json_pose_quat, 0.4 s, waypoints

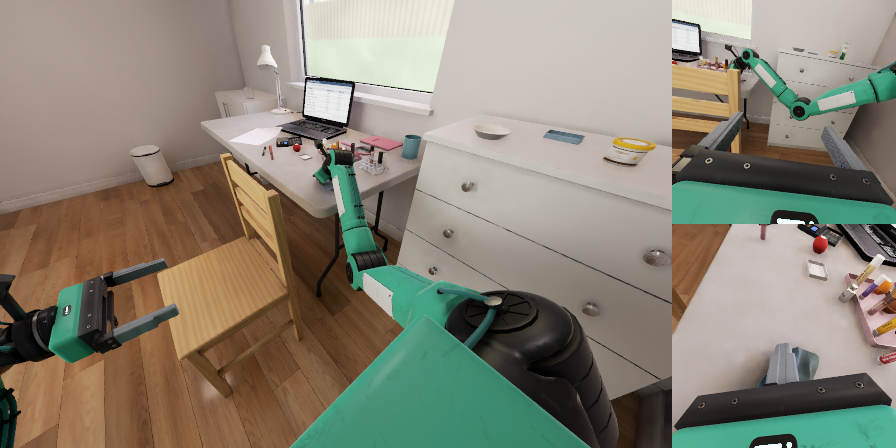R 828 -554 758, 79 -14 -60, 12 -92 37, 0. L 496 22 852, -3 -100 -8, -100 3 -2, 110. Camera 121 -56 1179, 60 -50 -62, -64 -77 0
{"right": {"position": [0.828, -0.554, 0.758], "rotation": [0.145, 0.883, 0.138, 0.423], "gripper": 0.000}, "left": {"position": [0.496, 0.022, 0.852], "rotation": [0.484, 0.507, -0.532, 0.476], "gripper": 0.110}}

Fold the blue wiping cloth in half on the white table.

{"right": {"position": [0.822, -0.563, 0.757], "rotation": [0.144, 0.884, 0.138, 0.422]}}
